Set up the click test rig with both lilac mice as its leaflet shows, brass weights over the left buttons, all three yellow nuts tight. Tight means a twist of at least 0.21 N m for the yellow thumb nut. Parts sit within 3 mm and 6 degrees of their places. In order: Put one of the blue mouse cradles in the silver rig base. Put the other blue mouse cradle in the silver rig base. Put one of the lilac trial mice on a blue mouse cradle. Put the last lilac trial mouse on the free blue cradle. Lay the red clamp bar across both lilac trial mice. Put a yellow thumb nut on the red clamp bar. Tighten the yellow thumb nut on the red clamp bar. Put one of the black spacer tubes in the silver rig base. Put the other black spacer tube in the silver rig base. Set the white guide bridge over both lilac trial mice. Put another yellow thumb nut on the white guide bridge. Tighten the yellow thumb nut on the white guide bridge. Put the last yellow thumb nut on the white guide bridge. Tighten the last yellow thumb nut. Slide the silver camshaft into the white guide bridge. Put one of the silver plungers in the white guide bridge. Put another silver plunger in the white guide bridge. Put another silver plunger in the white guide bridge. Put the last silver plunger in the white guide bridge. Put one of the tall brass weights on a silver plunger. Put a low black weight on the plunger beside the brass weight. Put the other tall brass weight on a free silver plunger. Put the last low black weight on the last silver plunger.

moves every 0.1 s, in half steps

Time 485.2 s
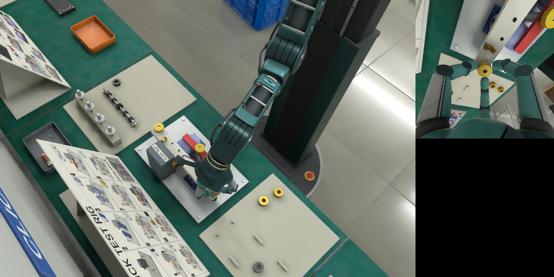C560 R510741347508599507575490565034t500475652i522513652m478513652e552677411

hold
Rt500502500i499499500m501499500
Rt500505500i496498500m504498500
R500500500500502500500
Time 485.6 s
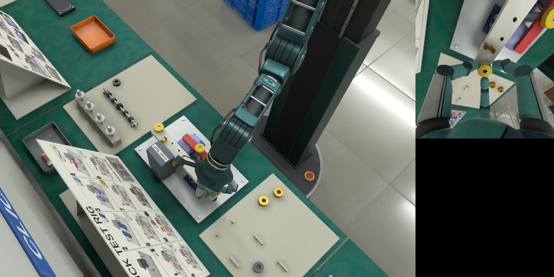C560 R510741347508599507575490565031t500477652i521512652m479512652e552677411

R500500500500506500500t500505500i496498500m504498500
R500500500500512500500t500499500i496498500m504498500
R501500502500532500500t500501500i499500500m500500501
R500500503500556500500t500507497i493496497m506496497
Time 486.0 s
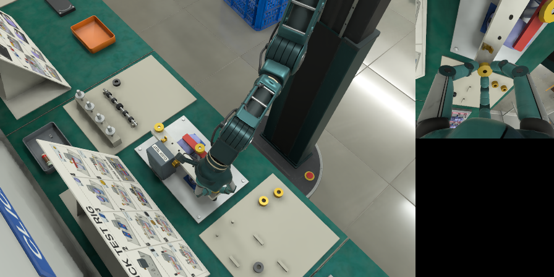C560 R510741347508599506583490555027t500478653i518511653m481511653e552677410

R501500502500580500500t500513495i487492493m513492493
R500500500500598500500t500514493i484491491m516490490
R500500500500608500500t500515493i484490491m517490490
R500498500500610500500t500515493i483490490m518489490
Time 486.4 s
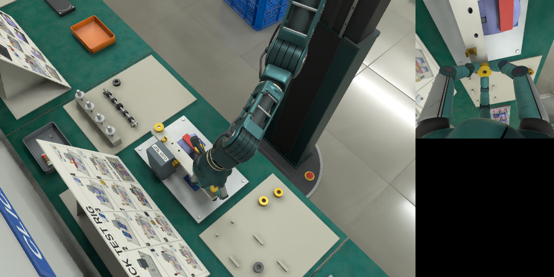C560 R510742347511599499599489489023t500481652i517510652m482510652e551674404

R502498499500610500500
R502498499502610499500
R502498499502610499500
R502498499502608499500
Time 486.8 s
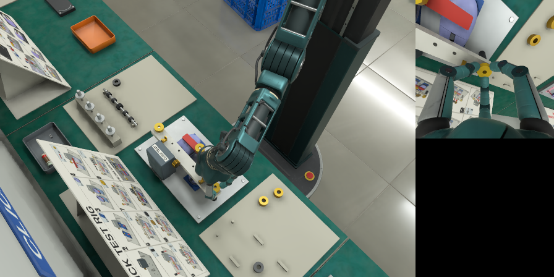C560 R510742347506599491559489420023t500481652i517510652m482510652e546667395

R499498498500608500500
R499498498500610500500
R499498498499612498500
R499498498499610498500
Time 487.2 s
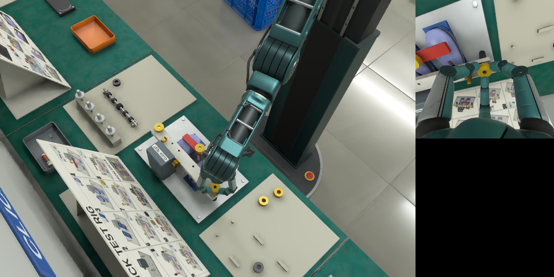C560 R510742347497599490482489402023t500481652i517510652m482510652e540660389

R499498498499610498500
R499498498497610497500
R499498498497612497500
R499498498499610498500
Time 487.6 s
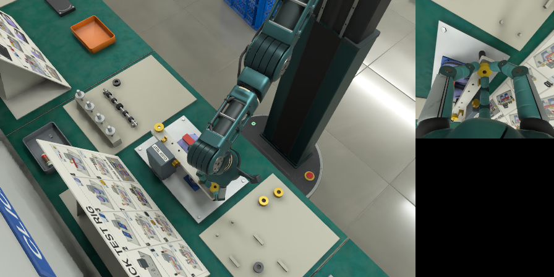C560 R510742347490599495416489447023t500481652i517510652m482510652e536660392

R497498500499610498500
R497498500497610500500
R498498501497610500500
R498498501497610500500
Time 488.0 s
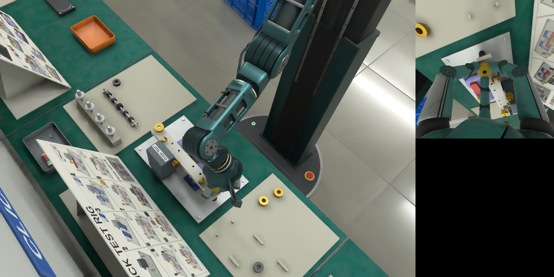C560 R510742347490599504404489526023t500481652i517510652m482510652e538667400

R498498501497612500500
R498498501498612501500
R498498501498610501500
R498498501497610503500
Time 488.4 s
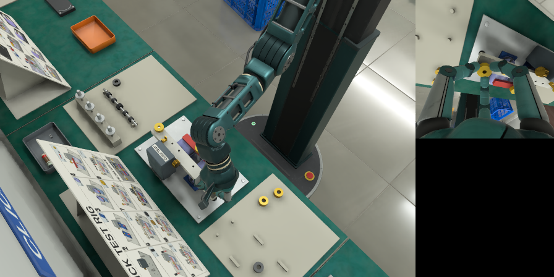C560 R510742347496599511454489588023t500481652i517510652m482510652e544673408

R500498503497610503500
R501498502498604501500m518489489
R500498500498568501500
R502498499498526501500
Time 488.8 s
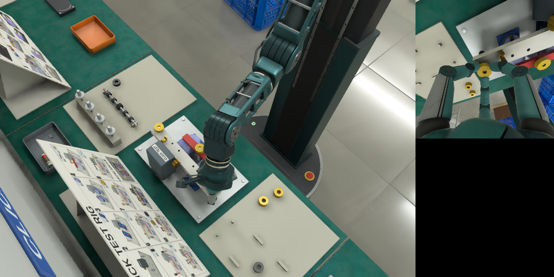C560 R510742347503599511522489597023t500481652i517510652m482510652e549677412

hold
hold
Rt500508497i491495496m510493495
R501498502500498500500t500501500i499499500m501499500
R503496500500490500500t500499500i501500500m499500500
